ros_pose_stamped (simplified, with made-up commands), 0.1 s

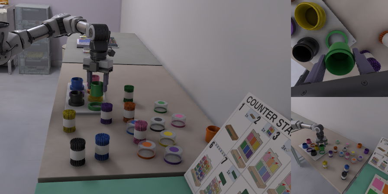R 623 -162 109, 0 -1 -100, 77 -64 0, 57. Base. Camera 327 -1337 544, 37 86 -36, 93 -37 8
pose: {position: {x: 0.6233, y: -0.1622, z: 0.1090}, orientation: {x: 0.907, y: 0.422, z: -0.004, w: 0.004}}
gripper: {position: 0.0572}
base: {forward: 0.0000, left: 0.0000, turn_left: 0.000}

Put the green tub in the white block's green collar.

pose: {position: {x: 0.6243, y: -0.1512, z: 0.0925}, orientation: {x: 0.906, y: 0.422, z: -0.004, w: 0.002}}
gripper: {position: 0.0553}
base: {forward: -0.0001, left: 0.0000, turn_left: 0.000}
